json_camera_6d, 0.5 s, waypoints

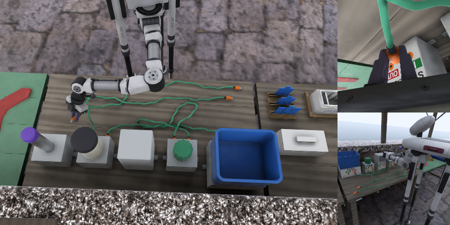R -503 27 1331, -34 71 62, 77 59 -25, 18. Base. Camera 2139, 2 -40 -92
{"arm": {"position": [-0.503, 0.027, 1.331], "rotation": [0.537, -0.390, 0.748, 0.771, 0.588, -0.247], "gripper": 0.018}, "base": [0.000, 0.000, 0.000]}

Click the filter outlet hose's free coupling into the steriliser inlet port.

{"arm": {"position": [-0.528, 0.038, 1.342], "rotation": [0.262, -0.544, 0.797, 0.951, 0.287, -0.117], "gripper": 0.000}, "base": [0.001, 0.000, -0.001]}
